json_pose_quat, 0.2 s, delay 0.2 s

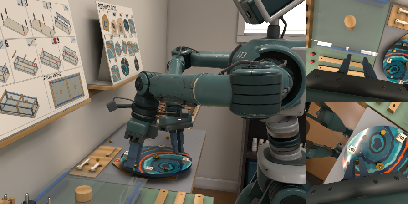R 311 55 69, -14 13 -98, 70 71 -1, 13. L 384 347 141, 20 -1 -98, -1 -100 0, 35. Base. Camera 149 1116 482, 23 -95 -22, -97 -24 2
{"right": {"position": [0.311, 0.055, 0.069], "rotation": [0.092, -0.379, -0.920, -0.033], "gripper": 0.013}, "left": {"position": [0.384, 0.347, 0.141], "rotation": [0.002, 0.995, -0.005, 0.102], "gripper": 0.035}, "base": [0.000, 0.000, 0.000]}

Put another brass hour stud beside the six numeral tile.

{"right": {"position": [0.291, 0.128, 0.062], "rotation": [0.093, -0.379, -0.920, -0.038], "gripper": 0.000}}
